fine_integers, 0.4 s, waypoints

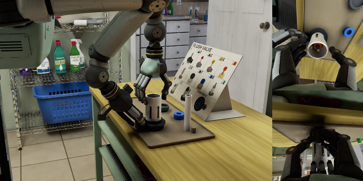R 411 13 54, 59 26 -76, -40 91 -1, 28, tips 0 -22 145, 23 18 145, 0 24 147, -23 16 146. L 472 43 125, -1 0 -100, 95 30 -1, 67, tips 0 43 145, 23 -41 146, 0 -41 147, -23 -41 146. Base. Camera 269 -998 469, 13 95 -29, 99 -13 -1
41130,1335,5412,-5068,23930,1784,2844,0,-2201,14506,2303,1768,14549,0,2412,14707,-2303,1633,14574,47185,4280,12513,-18534,-25238,84,6685,0,4315,14480,2303,-4097,14640,0,-4140,14692,-2303,-4092,14623,0,0,0

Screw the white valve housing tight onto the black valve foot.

41133,1308,5416,-5064,23932,1782,1368,0,-1621,14322,2303,1781,14544,0,1549,14521,-2303,1619,14579,47163,4315,12575,-6159,-30646,-36,6604,0,4268,14478,2303,-4128,14641,0,-4101,14691,-2303,-4155,14609,-3,0,-3
